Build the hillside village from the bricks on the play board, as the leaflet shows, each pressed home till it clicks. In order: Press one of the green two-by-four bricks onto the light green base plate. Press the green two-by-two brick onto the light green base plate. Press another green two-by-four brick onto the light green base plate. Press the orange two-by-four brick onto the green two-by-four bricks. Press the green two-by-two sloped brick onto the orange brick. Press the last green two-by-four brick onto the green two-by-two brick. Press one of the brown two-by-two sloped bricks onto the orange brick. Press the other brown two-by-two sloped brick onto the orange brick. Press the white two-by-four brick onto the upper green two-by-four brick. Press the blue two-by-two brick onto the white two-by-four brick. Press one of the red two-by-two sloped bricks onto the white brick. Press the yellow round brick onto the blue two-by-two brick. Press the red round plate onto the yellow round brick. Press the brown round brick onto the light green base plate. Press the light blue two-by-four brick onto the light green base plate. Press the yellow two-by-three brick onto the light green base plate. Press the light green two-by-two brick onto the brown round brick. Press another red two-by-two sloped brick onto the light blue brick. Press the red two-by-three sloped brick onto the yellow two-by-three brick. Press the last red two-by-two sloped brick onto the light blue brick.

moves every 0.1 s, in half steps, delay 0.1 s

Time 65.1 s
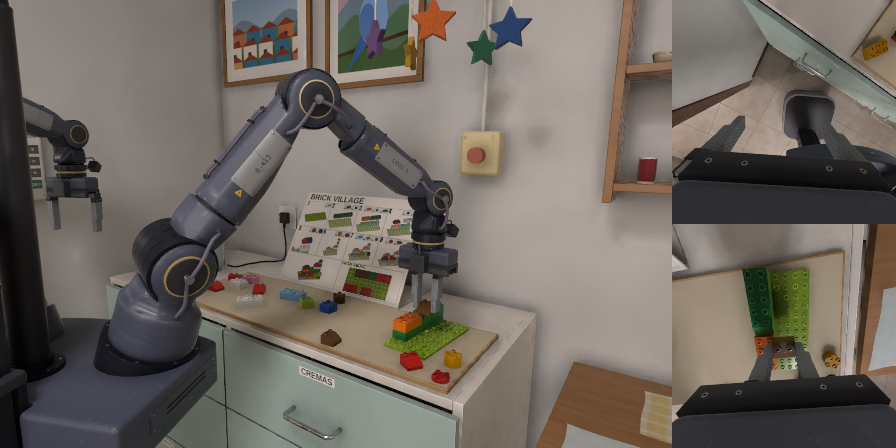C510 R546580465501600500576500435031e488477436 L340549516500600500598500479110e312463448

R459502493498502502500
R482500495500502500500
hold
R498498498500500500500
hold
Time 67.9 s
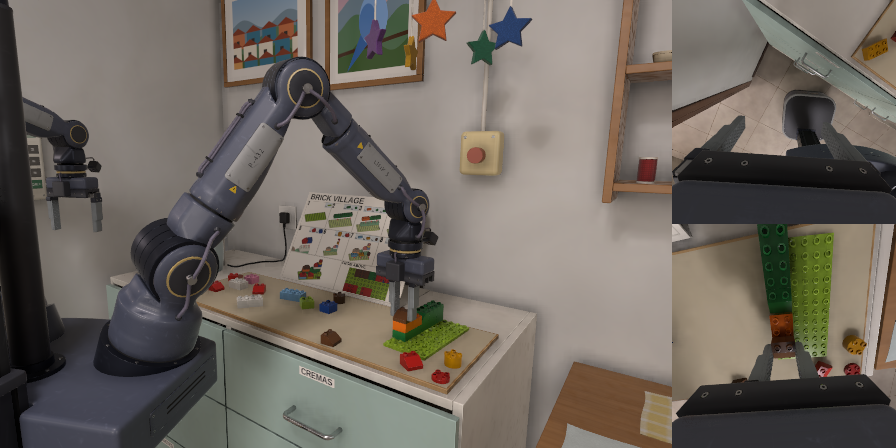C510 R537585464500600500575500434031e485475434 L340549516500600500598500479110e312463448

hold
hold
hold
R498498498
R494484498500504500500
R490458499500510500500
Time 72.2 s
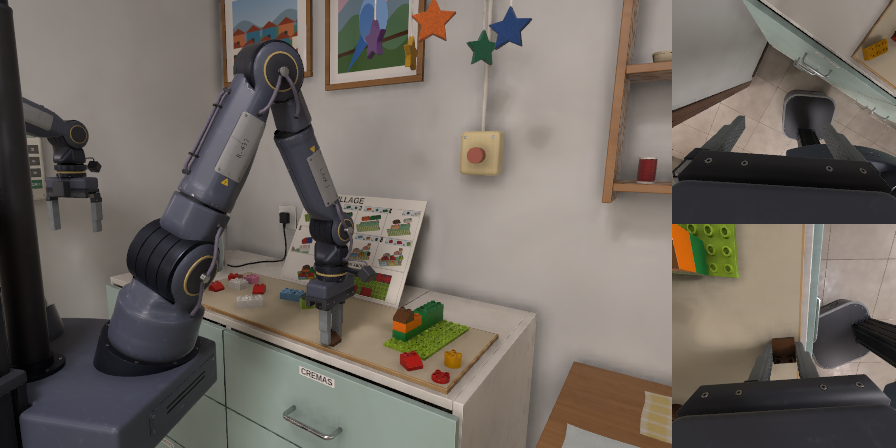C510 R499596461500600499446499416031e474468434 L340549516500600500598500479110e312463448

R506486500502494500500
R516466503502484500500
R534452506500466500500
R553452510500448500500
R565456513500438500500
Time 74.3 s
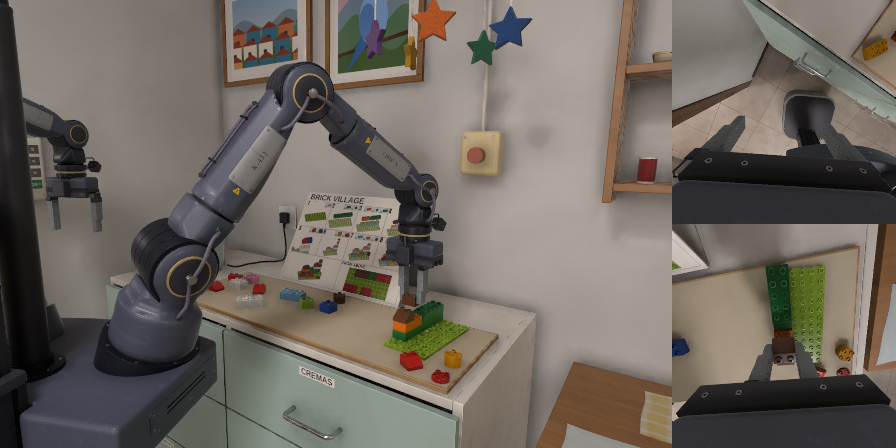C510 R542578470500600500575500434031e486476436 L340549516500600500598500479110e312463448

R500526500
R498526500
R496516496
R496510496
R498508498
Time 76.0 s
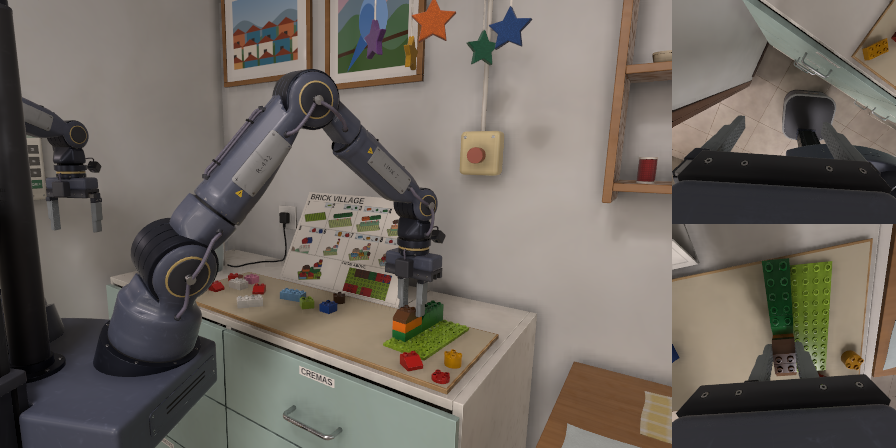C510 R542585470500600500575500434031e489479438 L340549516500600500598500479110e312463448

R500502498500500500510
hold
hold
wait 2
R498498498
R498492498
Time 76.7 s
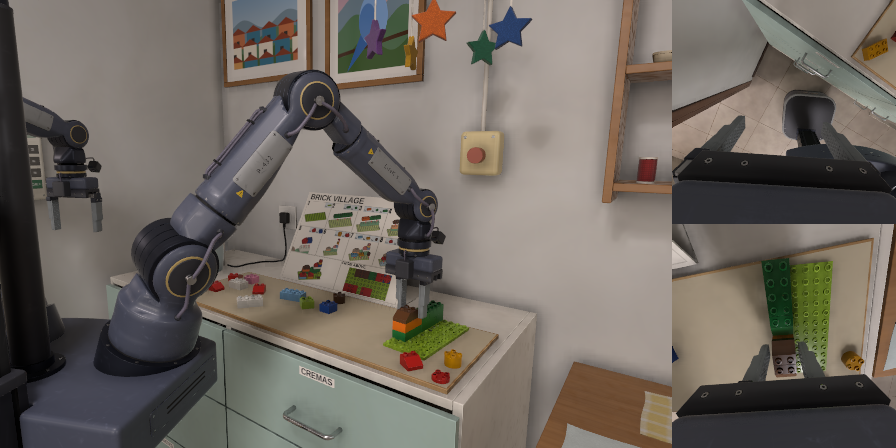C510 R542585470500600500575500434041e489479438 L340549516500600500598500479110e312463448

R496464498
R488440505502502500500
R449446522500508500500
R411470539500514500500
R395490546500518500500
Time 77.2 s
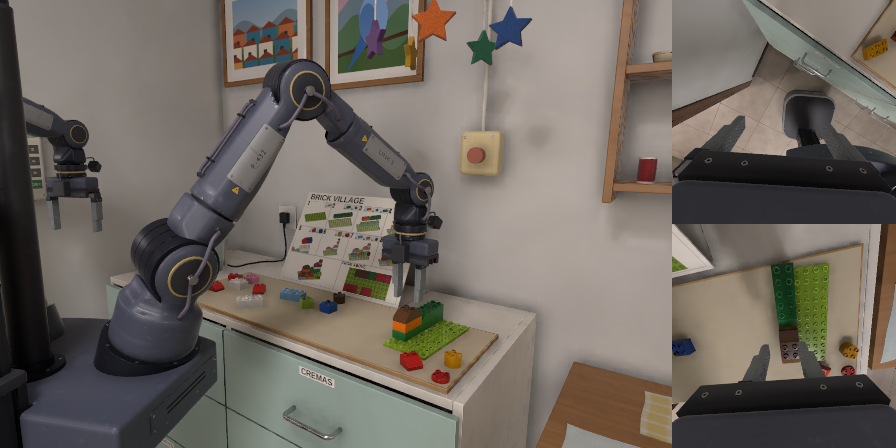C510 R538576472500600500573500432041e484474435 L340549516500600500598500479110e312463448

R389500548500518500500
R389506548500518500500
R389508548500518502500
R389508548500520502500
R389510548500520502500
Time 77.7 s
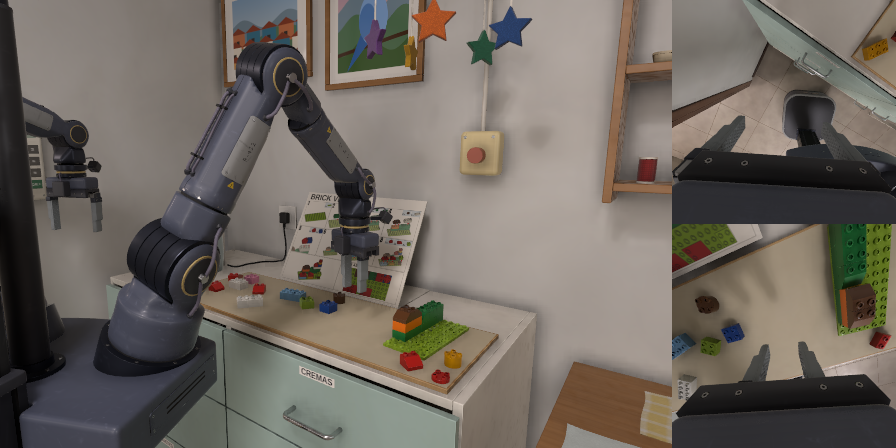C510 R509576485500600500561500421041e475469435 L340549516500600500598500479110e312463448

R391512548500518500500
R391514548500518500500
R393514548502518500500
R391514548502520502500
R393516548500518502500
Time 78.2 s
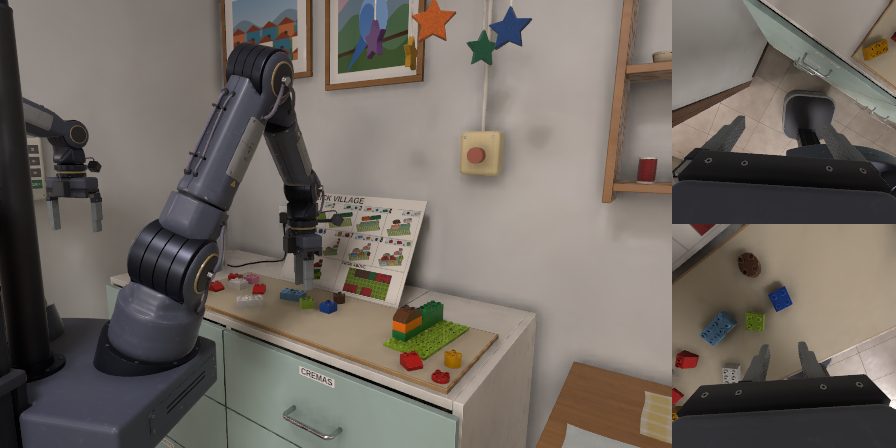C510 R480580499501600500546500411041e469468443 L340549516500600500598500479110e312463448

R391518548500518502500
R403520543500518500500
R411520539502516500500e466514553
R430520531502512500500
R455518519500508502500
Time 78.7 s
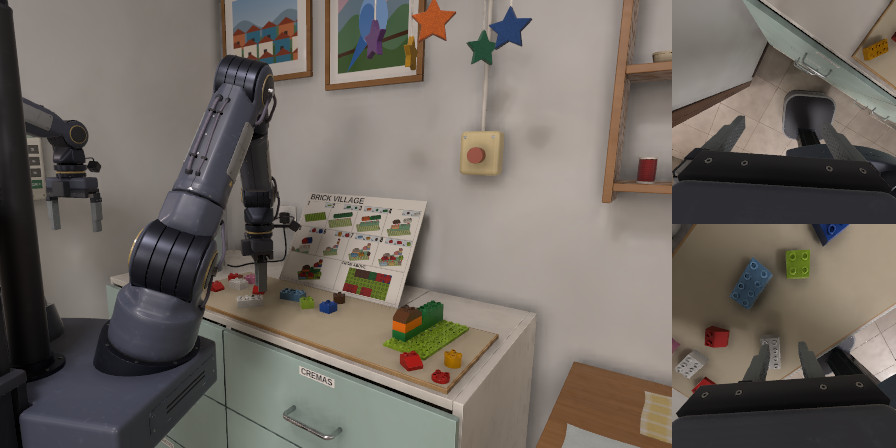C510 R453585512500600500531499405041e459471457 L340549516500600500598500479110e312463448

R478512508
hold
hold
hold
hold
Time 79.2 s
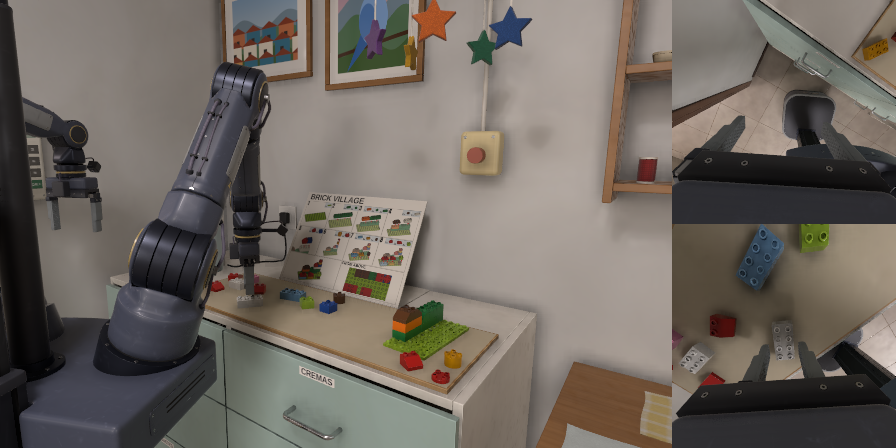C510 R447588515500600499527500404041e456472462 L340549516500600500598500479110e312463448

hold
R500516498
R500532500502498498500
R500536498
R500528498
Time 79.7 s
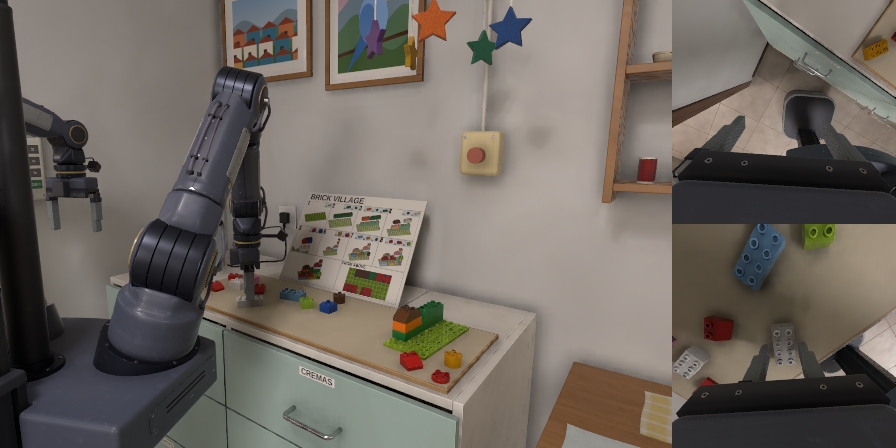C510 R447593515500600500528500404041e456474464 L340549516500600500598500479110e312463448

R502516498
hold
R500498498
hold
R500498498500500500460
hold
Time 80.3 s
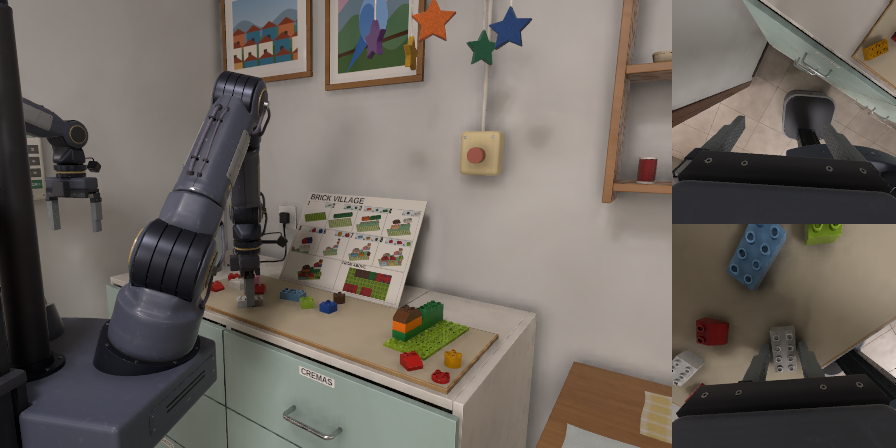C510 R447595515501600500528500404041e455475467 L340549516500600500598500479110e312463448

R500500498
hold
R502496496
R518478493500498500500
R541460489500494500500
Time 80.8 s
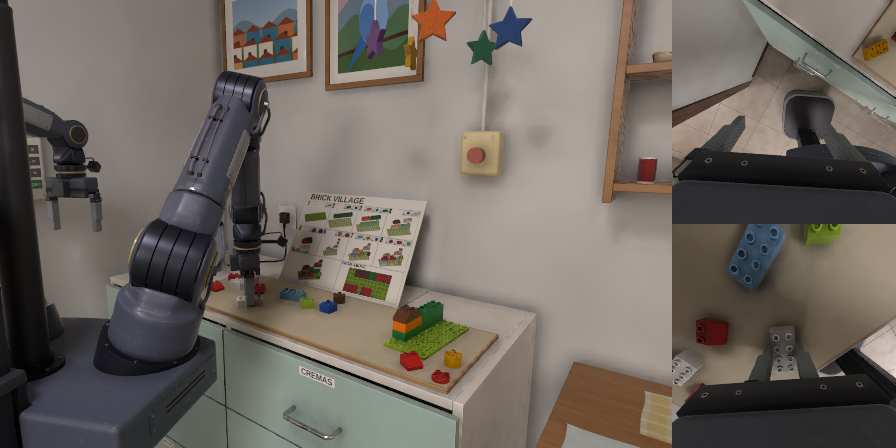C510 R447595515501600500528500404031e455475467 L340549516500600500598500479110e312463448

R575456481500488502500
R602466471500484500500
R616472466500484500500
R616476466500484500500
R618478467500484500500
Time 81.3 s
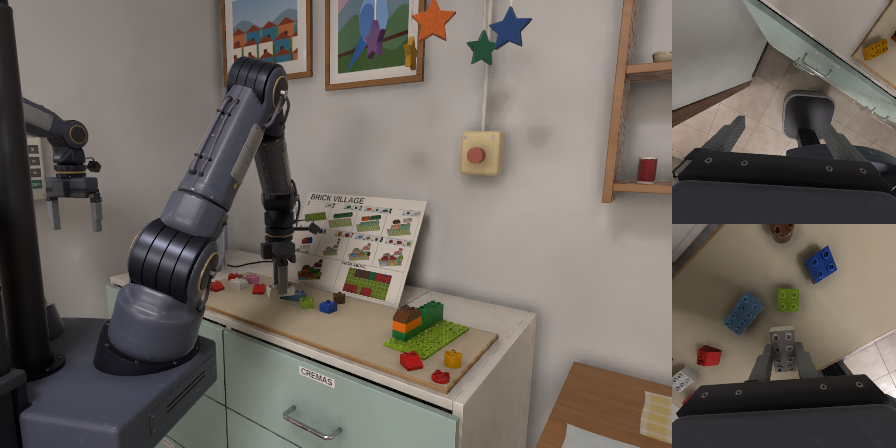C510 R471585508500600500540501408031e466471454 L340549516500600500598500479110e312463448

R618482467500482498500
R618486467500482498500
R618486467500482498500
R616488468500482500500
R618488465500482500500
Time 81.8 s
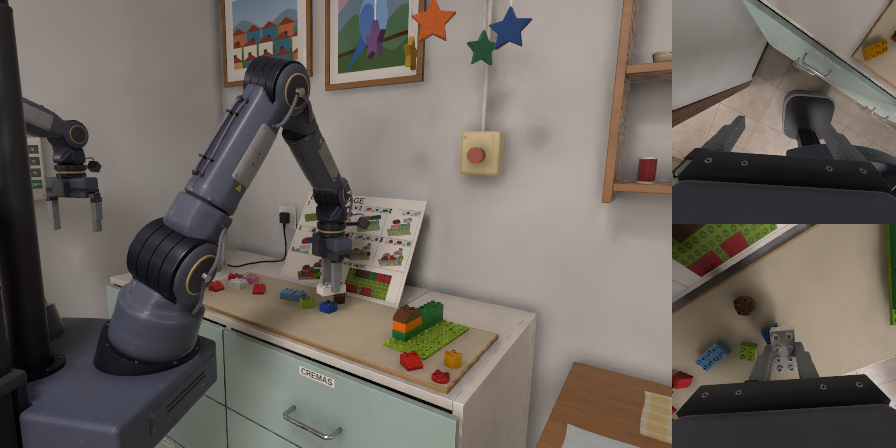C510 R502581500500600500554500416031e476472445 L340549516500600500598500479110e312463448

R614490466500484498500
R614490468500484498500
R616492468500482500500
R614492468500482500500
R612496468500484498500
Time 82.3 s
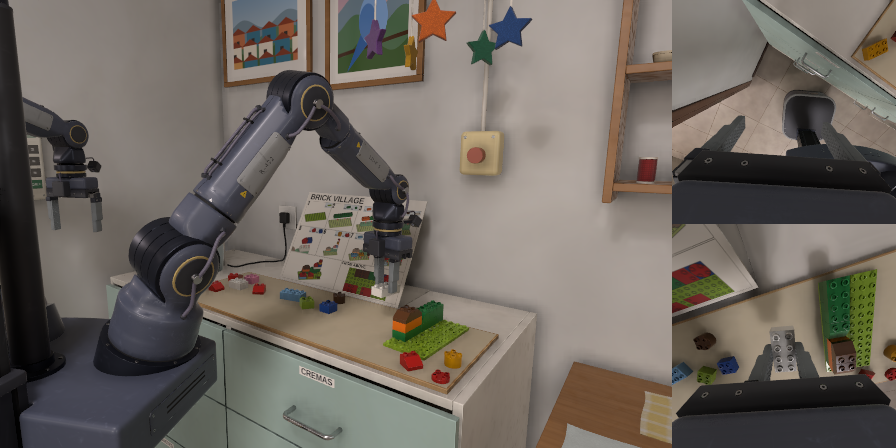C510 R534579491499600500567501426031e486478443 L340549516500600500598500479110e312463448

R596500473500486498500
R575504477500488498500
R551506482500492498500
R524504492
hold
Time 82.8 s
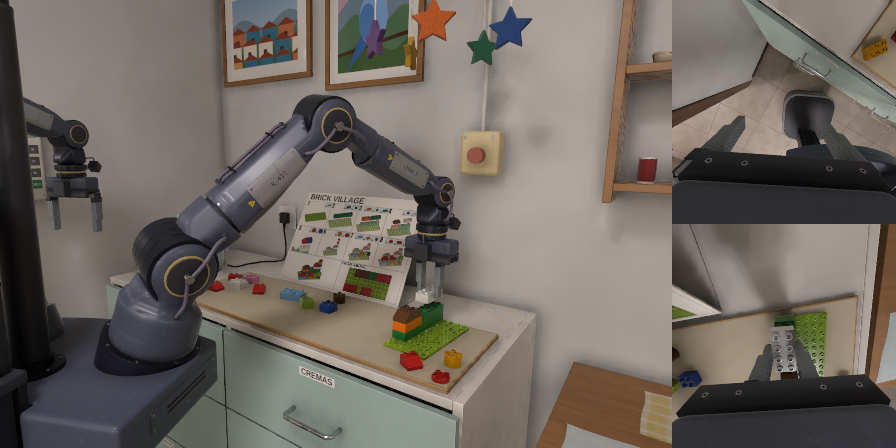C510 R555580485500600500575500433031e496487444 L340549516500600500598500479110e312463448

hold
hold
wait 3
R498496498
hold
hold
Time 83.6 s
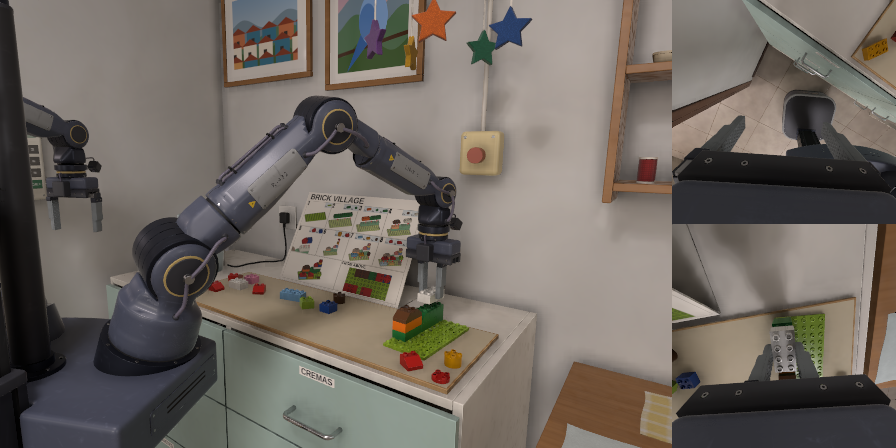C510 R555580485500600500574500433031e496488445 L340549516500600500598500479110e312463448

hold
R498510500
R498518500
R498518498
R498510498
hold
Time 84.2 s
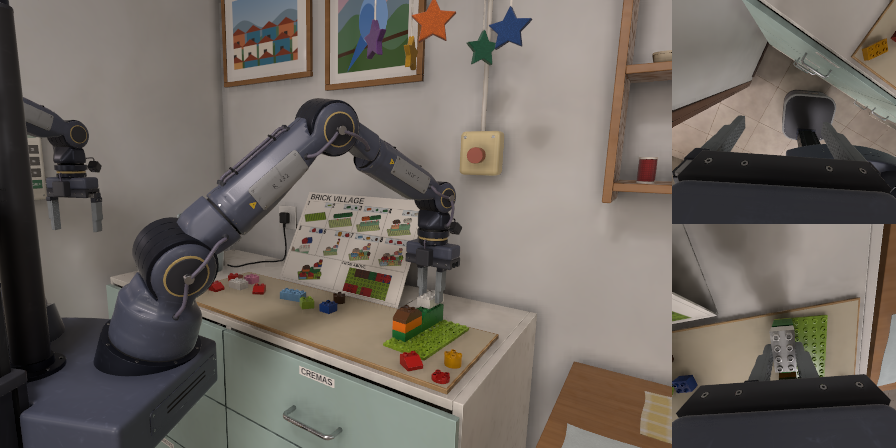C510 R555583485500600500574500433031e497489445 L340549516500600500598500479110e312463448

hold
hold
R498518498
R498530498
R498532498
R498526498
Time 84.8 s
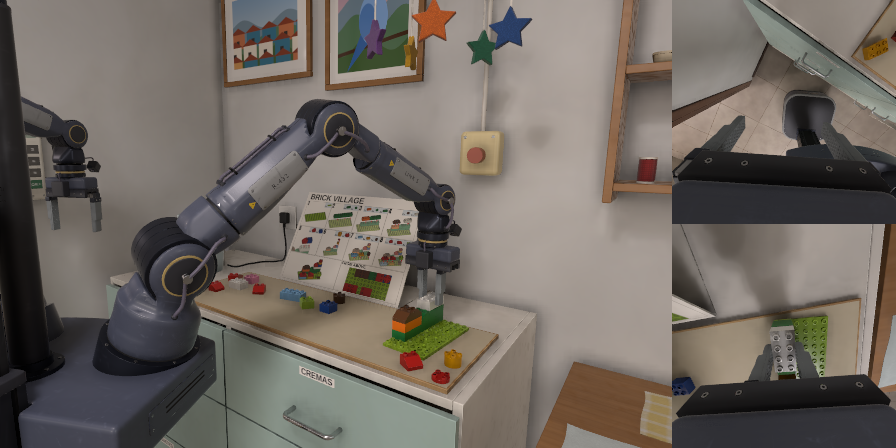C510 R555584485501600500574500433031e498490446 L340549516500600500598500479110e312463448

R498514498
R498504498
R498500498
hold
hold
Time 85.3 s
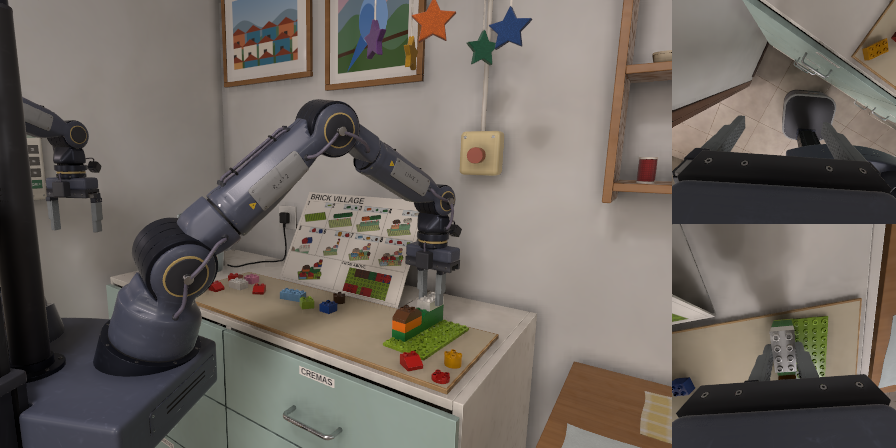C510 R555584485501600500574500433031e497490445 L340550516500600500598500479110e312463448

R498500498500500502510
hold
hold
hold
hold
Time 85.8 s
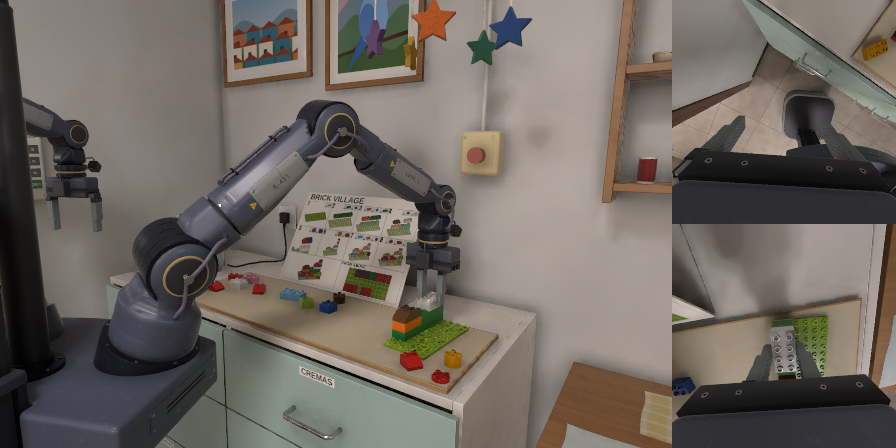C510 R555585485500600500574500433040e498490445 L340549516500600500598500479110e312463448

R498498498
R498492498
R496468498
R486442503
R451448516
R414472528
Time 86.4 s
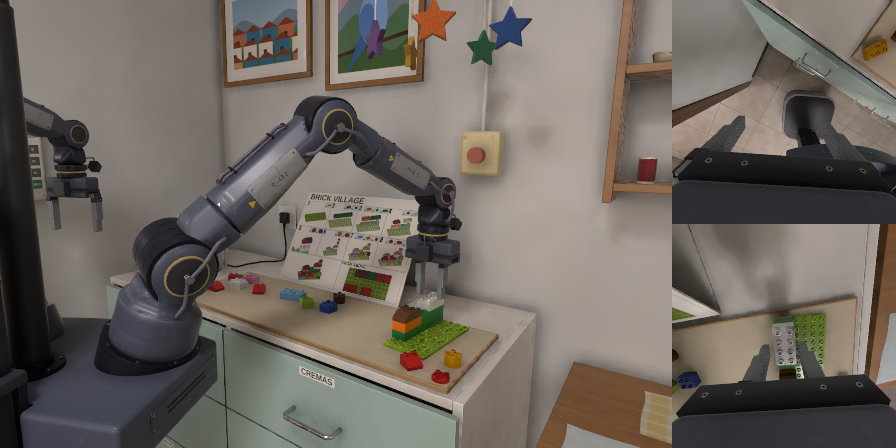C510 R554579485500600500574500433041e496487444 L340549516500600500598500479110e312463448

R396496534500498500500
R392510536
R394518534
R396522534e476484504
R398522533500498500500
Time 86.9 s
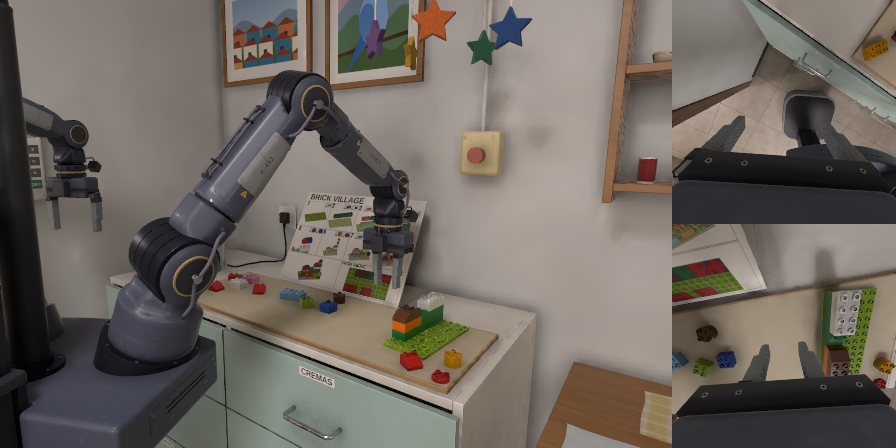C510 R528578494500600500575500434041e485477444 L340549516500600500598500479110e312463448

R398524533
R402526533
R412528528
R435524521
R457520513
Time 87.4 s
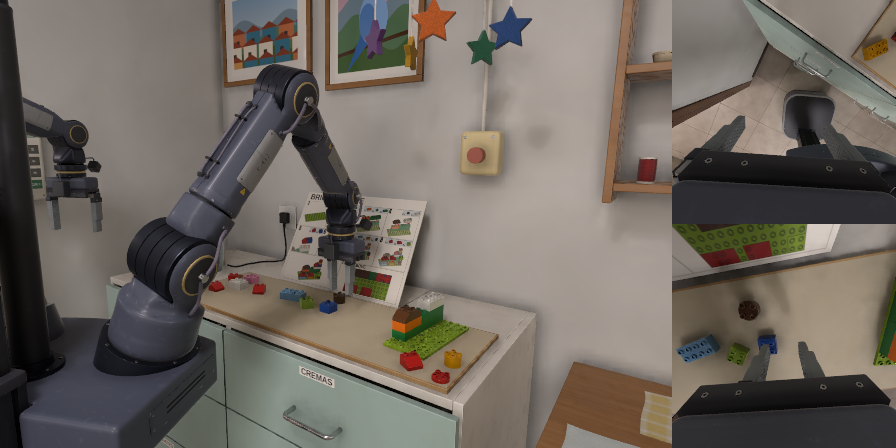C510 R503585504500600500576500434041e479475448 L340549516500600500598500479110e312463448

R478512506
R492504501
R500500498500498500500
R500498498
R500500498
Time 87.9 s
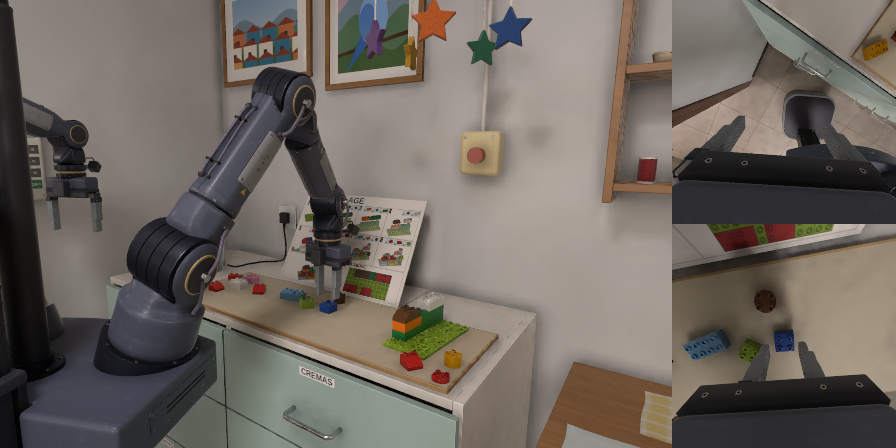C510 R497588506500600500576500435041e478476451 L340549516500600500598500479110e312463448

R500516498
R500532498500502500500
R500534498
R500526498
R500514496
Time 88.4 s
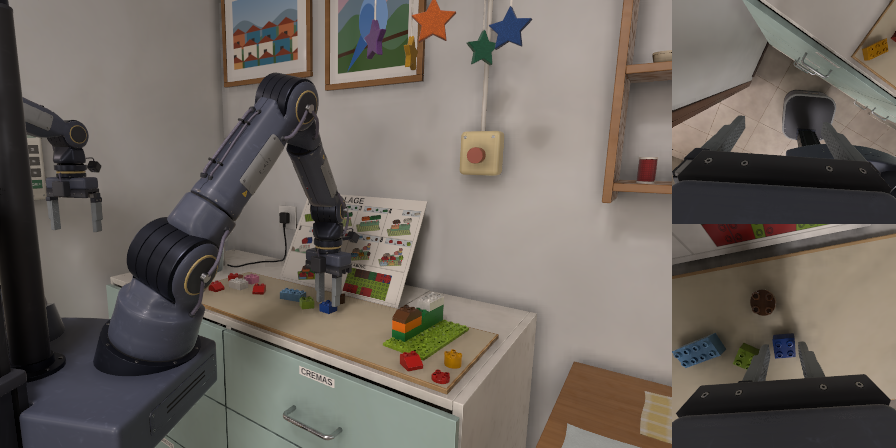C510 R497593506500600500576500434041e479478454 L340549516500600500598500479110e312463448

hold
R500500498
hold
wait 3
R502498498
hold
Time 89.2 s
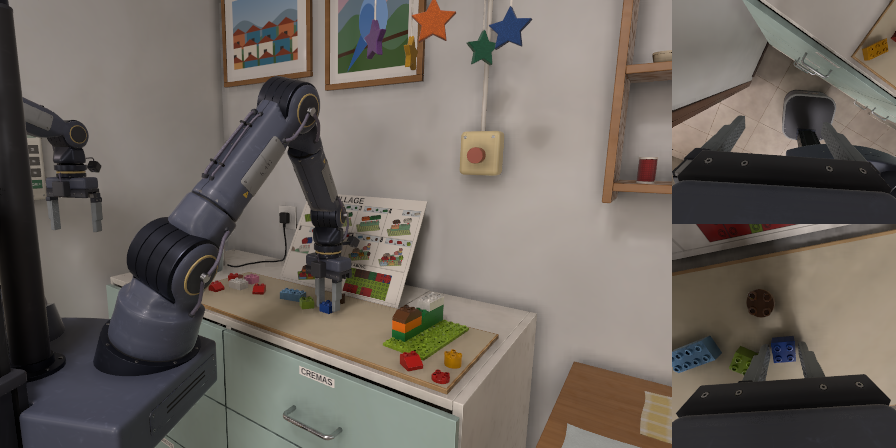C510 R497596505500600500575500434041e480479455 L340549516500600500598500479110e312463448

hold
hold
R498498498500500500460
hold
hold
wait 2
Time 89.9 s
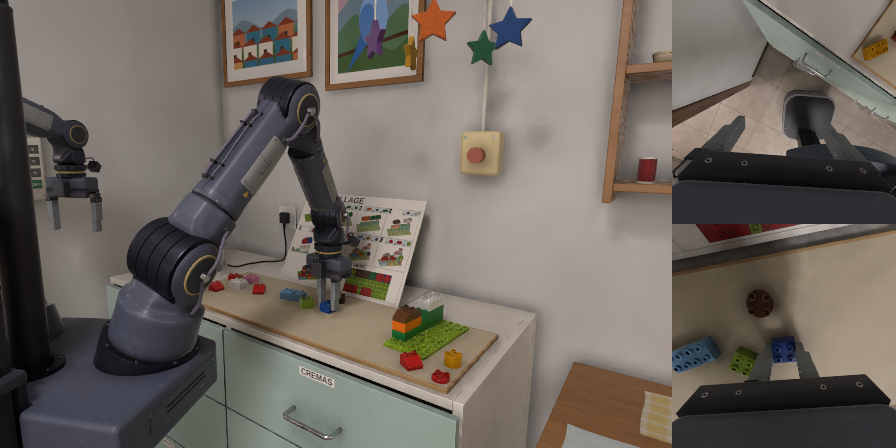C510 R497595505500600500575500434031e480479455 L340549516500600500598500479110e312463448

hold
R512486495
R531464490
R561450482
R592450471
R612458466
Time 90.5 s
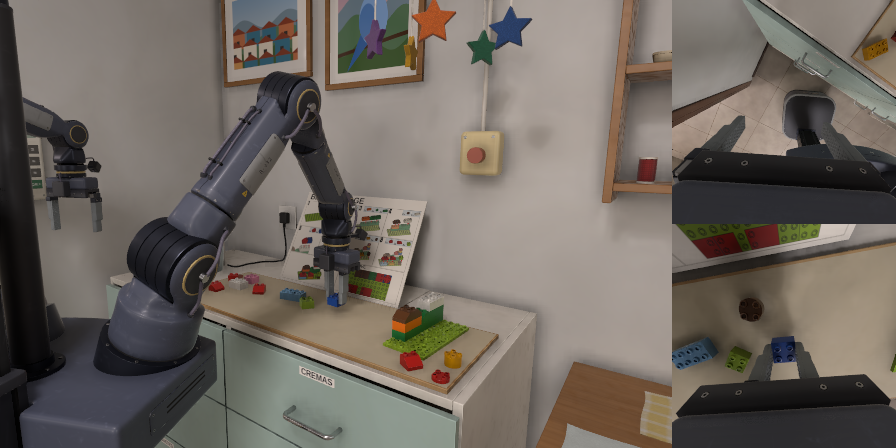C510 R504589503500600500575500434031e481477450 L340549516500600500598500479110e312463448

R620460465500502500500
R622460463
R622462463
R616468466
R608476468
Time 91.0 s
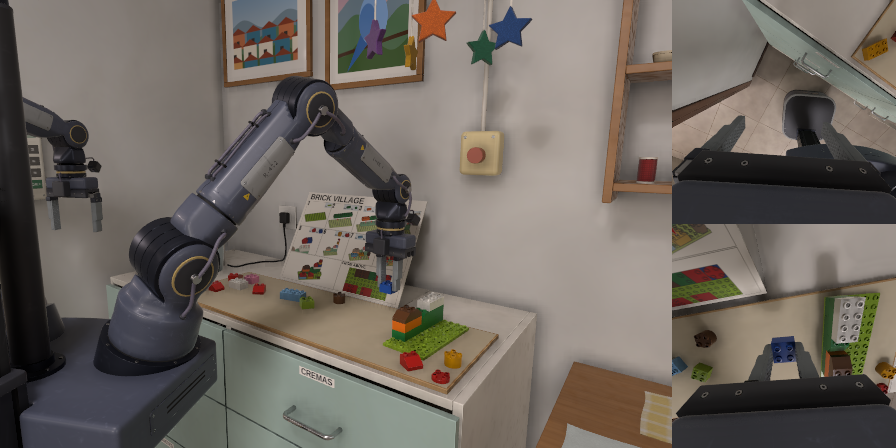C510 R536578494499600500575500434031e489481445 L340549516500600500598500479110e312463448

R592482471500502498500
R569494479
R541500487
hold
R502498498
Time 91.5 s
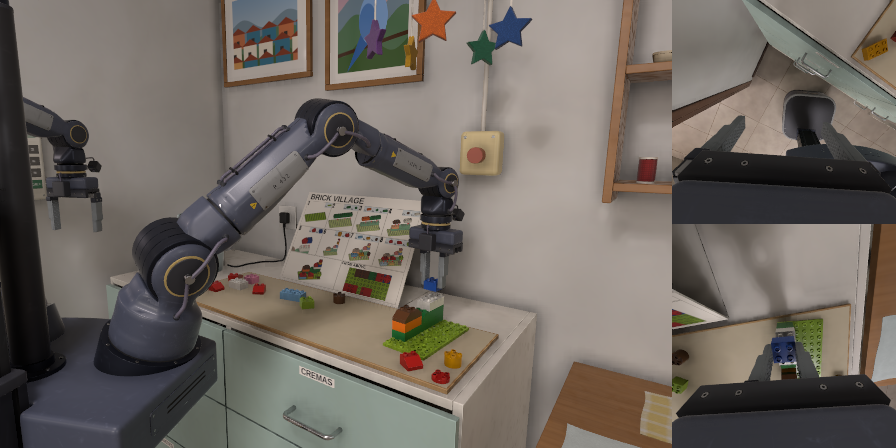C510 R558575488500600500574500433031e497490446 L340549516500600500598500479110e312463448

hold
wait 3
R496498498
hold
hold
hold
